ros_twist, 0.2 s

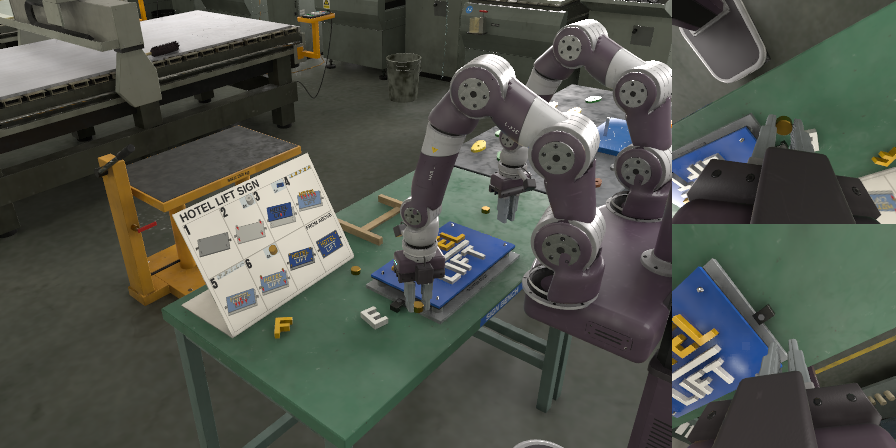R 377 -211 89, 1 2 -100, -37 -93 -2, 15. L 326 249 95, -1 1 -100, 61 79 1, 24. Base. Camera -268 1089 871, 61 -62 -49, -73 -68 -4

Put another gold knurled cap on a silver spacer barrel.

right_twist: {linear: {x: -0.050, y: -0.278, z: 0.000}, angular: {x: 0.00, y: 0.00, z: 1.28}}
right_gripper: {position: 0.015}
left_twist: {linear: {x: 0.034, y: -0.239, z: 0.002}, angular: {x: 0.03, y: 0.01, z: 0.47}}
left_gripper: {position: 0.001}
cmd_vel: {linear: {x: 0.000, y: 0.000}, angular: {z: 0.00}}
